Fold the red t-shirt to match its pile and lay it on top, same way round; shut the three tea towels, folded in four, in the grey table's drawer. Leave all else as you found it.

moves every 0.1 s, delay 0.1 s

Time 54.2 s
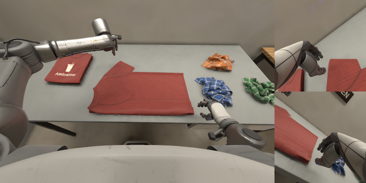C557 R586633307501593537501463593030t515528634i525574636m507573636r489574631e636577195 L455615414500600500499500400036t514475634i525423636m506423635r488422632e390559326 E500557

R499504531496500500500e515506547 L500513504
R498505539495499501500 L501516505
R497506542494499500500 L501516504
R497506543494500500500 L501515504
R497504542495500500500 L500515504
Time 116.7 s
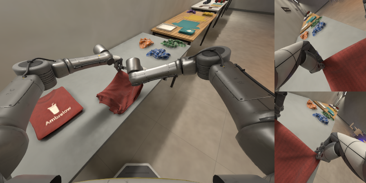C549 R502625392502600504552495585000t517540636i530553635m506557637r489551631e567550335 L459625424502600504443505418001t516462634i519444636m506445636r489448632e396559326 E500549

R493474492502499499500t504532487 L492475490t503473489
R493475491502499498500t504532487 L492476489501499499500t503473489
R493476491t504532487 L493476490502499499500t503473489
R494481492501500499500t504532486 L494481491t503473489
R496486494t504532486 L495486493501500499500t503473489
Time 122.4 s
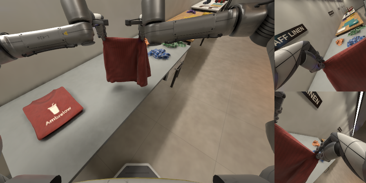C549 R503554401499592538496462592000t517543635i530553636m506556636r489551631e589515325 L450554404500592539499539408001t517461635i524445636m506444637r489448632e375536313 E500549

Rt504530487 Lt503471488
Rt504530487 Lt504470488m500512494
Rt504530487 Lt504470488i494513494
Rt504529487 Lt504470488
Rt504529487 Lt504470488
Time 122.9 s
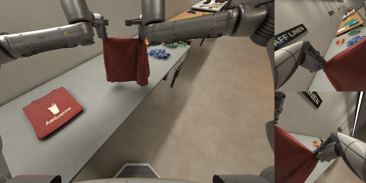C549 R503554401499592538496462592000t517543635i530553636m506556636r489551631e589515325 L450554404500592539499539408000t516462635i528449635m507443637r489448632e375536313 E500549

Rt504530487 Lt504470488
Rt504529487 Lt504470488
Rt504529487 Lt504470488
Rt504529487 Lt504470488
Rt504529487 Lt504470488
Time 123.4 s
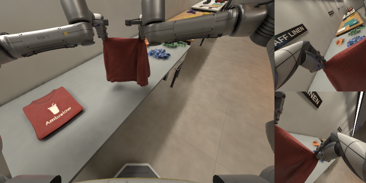C549 R503554401499592538496462592000t517543635i530554636m506556636r489551631e589515325 L450554404500592539499539408000t516462635i529448635m507443637r489448632e375536313 E500549

Rt504529487 Lt504470488
Rt504529487 Lt504470488
Rt504529487 Lt504470488
Rt504529487 Lt504470488
Rt504529487 Lt504470488
Rt504529487 Lt504470488
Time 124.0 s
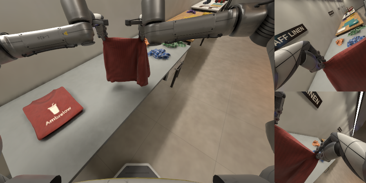C549 R503554401499592538496462592000t517543635i530554636m506556636r489551631e589515325 L450554404500592539499539408000t516462635i529448635m507443637r489448632e375536313 E500549

Rt504529487 Lt504470488
Rt504529487 Lt504470488
Rt504529487 Lt504470488 B501500502
Rt504529487 Lt504470488 B502499510
R501499499t504529487 Lt504470488 B505497521
Rt504529487 Lt504470488 B508496532
Rt504529487 Lt504470488 B511495542
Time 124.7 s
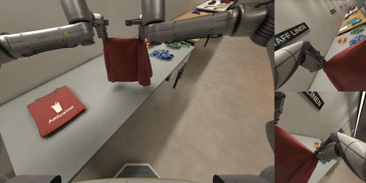C549 R503554401498592539496461592000t517543635i530554636m506556636r489551631e589515325 L450554404500592539499539408000t516461635i529448635m507443637r489448632e374536314 E500549

Rt504529487 Lt504470488 B513494551
Rt504529487 Lt504470488 B515494559
Rt504529487 Lt504470488 B516493566
Rt504529487 Lt504470488 B518492573
Rt504529488m500489495 Lt504470488 B519492578
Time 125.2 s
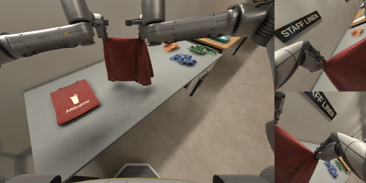C549 R503554401499592538496462592000t517543635i530554636m506556636r489551631e591515321 L450554404500592539499539408000t516461635i529448635m507443637r489448632e377536316 E500549

Rt504529488 Lt504470488 B520492580
Rt504529487 Lt504470488i492514494 B521491580
Rt504530487 Lt504471488 B521491580
Rt504530487 Lt503471488 B520492579
Rt504530487 Lt504470488m498513494 B519492575
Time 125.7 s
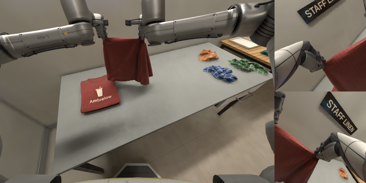C549 R503554401499592538496462592000t517543635i530554636m508556637r489551631e592515321 L450554404500592539499539408000t516461635i528448635m507443637r489448632e377536315 E500549

Rt504530487 Lt504470488 B517493570
Rt504530487 Lt504470488 B516493564
Rt504530487 Lt504470488 B514494556
Rt504529487 Lt504470488 B512495547
Rt504529487 Lt504470488 B509496537
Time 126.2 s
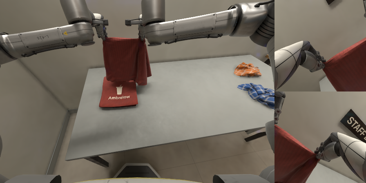C549 R503554401499592538496462592000t517543635i530554636m508556637r489551631e589515324 L450554403500592539499539408000t517461635i528448635m505445637r489448632e375536313 E500549

Rt504530487 Lt504470488 B506497526
Rt504530487 Lt504470488 B503498515
Rt504530487 Lt504470488
Rt504529487 Lt504470488
Rt504529487 Lt504470488
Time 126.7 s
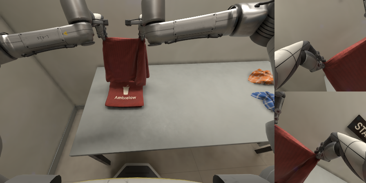C549 R503554401499592538496462592000t517543635i530554636m508556637r489551631e589515325 L450554403500592539499539408000t517461635i528448635m505445637r489448632e375536313 E500549

Rt504530487 Lt504470488
Rt504530487 Lt504470488
Rt504530487 Lt504470488
Rt504530487 Lt504470488
Rt504529487 Lt504470488
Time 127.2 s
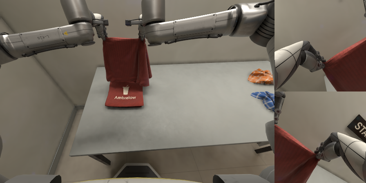C549 R503554401499592538496462592000t517543635i530554636m508556637r489551631e589515325 L450554404500592539499539408000t517461635i528448635m505445637r489448632e375536313 E500549

Rt504529487 Lt504470488
Rt504530487 Lt504470488
Rt504530487 Lt504470488
Rt504530487 Lt504470488
Rt504529487 Lt504470488
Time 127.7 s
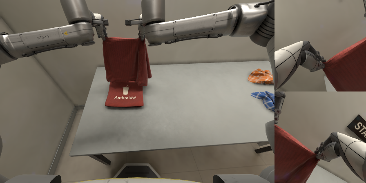C549 R503554401499592538496462592000t517543635i530554636m508556637r489551631e589515325 L450554404500592539499539408000t517461635i528448635m505445637r489448632e375536313 E500549

Rt504529487 Lt504470488
Rt504530487 Lt504470488
Rt504530487 Lt504470488
Rt504530487 Lt504470488
Rt504529487 Lt504470488
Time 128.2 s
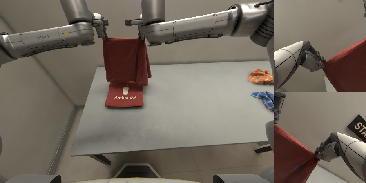C549 R503554401499592538496462592000t517543635i530554636m508556637r489551631e589515325 L450554404500592539499539408000t517461635i528448635m505445637r489448632e375536313 E500549

Rt504529487 Lt504470488
Rt504530487 Lt504470488
Rt504530487 Lt504470488
Rt504530487 Lt504470488
Rt504529487 Lt504470488
Rt504529487 Lt504470488
Rt504530487 Lt504470488
